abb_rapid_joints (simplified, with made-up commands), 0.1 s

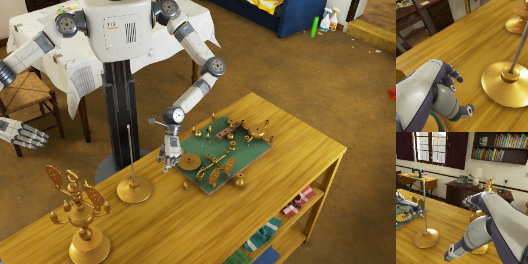R joints 31 63 -13 69 129 -77 -40, 550 -425 1179, 2 69 -72, 79 44 44, 96, tips 15 -12 123, 21 106 124, 4 106 125, -13 107 122, -28 104 102. L joints 49 29 -78 88 26 -46 80, 591 23 909, 0 -39 -92, -100 0 0, 34, tips 15 -13 124, 15 -80 125, 6 -43 74, -10 -40 66, -21 -40 59. Torso joints 844. Base. Camera 1721 -324 2156, -68 31 -66, 38 93 4
T_ROB_R: MoveAbsJ [31.4,63.1,-13.1,69.2,129.0,-76.5,-40.1], v10, fine, tool0;
T_ROB_R: g_MoveTo 96.0;
T_ROB_R: Set_thumb [15.0,-12.1,123.1];
T_ROB_R: Set_index [21.1,105.7,124.2];
T_ROB_R: Set_middle [4.0,106.3,125.3];
T_ROB_R: Set_ring [-12.5,106.7,121.6];
T_ROB_R: Set_little [-28.1,104.4,102.2];
T_ROB_L: MoveAbsJ [49.4,28.5,-77.8,87.6,25.9,-45.8,79.9], v10, fine, tool0;
T_ROB_L: g_MoveTo 33.9;
T_ROB_L: Set_thumb [14.7,-12.9,123.9];
T_ROB_L: Set_index [15.0,-80.2,125.2];
T_ROB_L: Set_middle [6.1,-43.2,73.9];
T_ROB_L: Set_ring [-9.9,-40.3,65.7];
T_ROB_L: Set_little [-21.1,-39.7,59.2];
Set_torso [843.9];
Set_base [0.0,0.0,0.0];

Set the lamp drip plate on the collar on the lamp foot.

T_ROB_R: MoveAbsJ [31.4,63.1,-13.1,69.3,128.9,-76.5,-40.0], v10, fine, tool0;
T_ROB_L: MoveAbsJ [46.6,36.8,-75.9,94.8,23.1,-47.5,84.4], v400, fine, tool0;
T_ROB_L: g_MoveTo 34.0;
T_ROB_L: Set_thumb [14.8,-12.8,123.9];
T_ROB_L: Set_index [15.0,-80.5,125.2];
T_ROB_L: Set_middle [6.1,-43.2,73.6];
T_ROB_L: Set_ring [-9.9,-40.3,65.9];
T_ROB_L: Set_little [-21.1,-39.3,59.4];
Set_base [0.0,-0.1,0.0];
